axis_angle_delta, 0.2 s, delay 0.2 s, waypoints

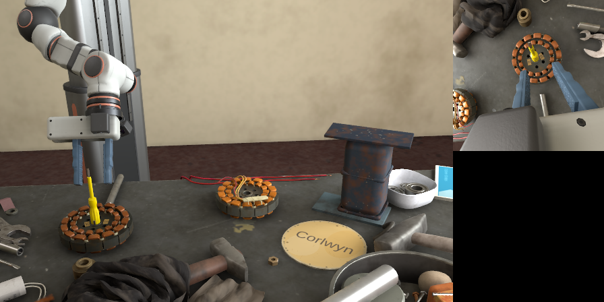R 354 -448 98, 33 -44 -84, -80 -60 0, 42. Camera 999 -1002 509, -51 76 -40, 84 55 -2

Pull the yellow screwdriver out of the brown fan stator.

position: 0.5 -1.0 -2.1; rotation: 0.17 0.42 0.89 0.4
